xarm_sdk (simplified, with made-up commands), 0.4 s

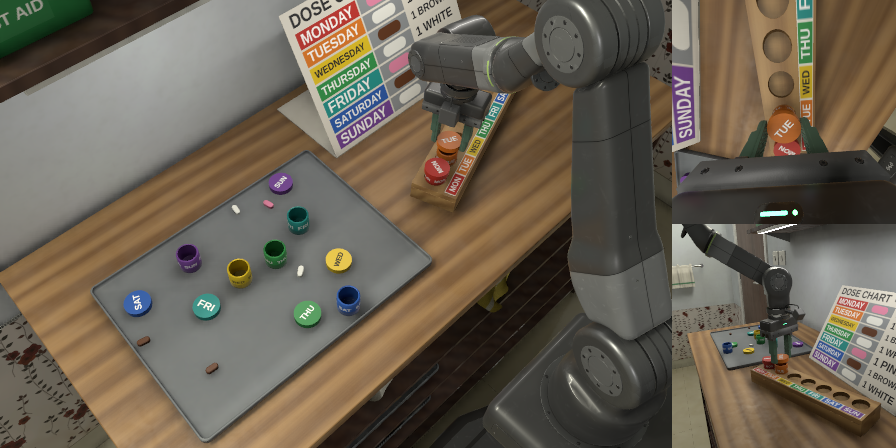R 541 -188 933, 0 0 -100, -94 -34 0, 46. Base. Camera 45 540 1856, 44 -39 -81, -68 -74 -2
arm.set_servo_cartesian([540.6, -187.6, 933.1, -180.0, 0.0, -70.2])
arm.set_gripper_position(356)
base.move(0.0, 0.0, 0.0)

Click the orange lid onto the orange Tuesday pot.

arm.set_servo_cartesian([540.6, -187.2, 926.3, -180.0, 0.0, -70.3])
arm.set_gripper_position(280)
base.move(0.0, -0.1, 0.0)
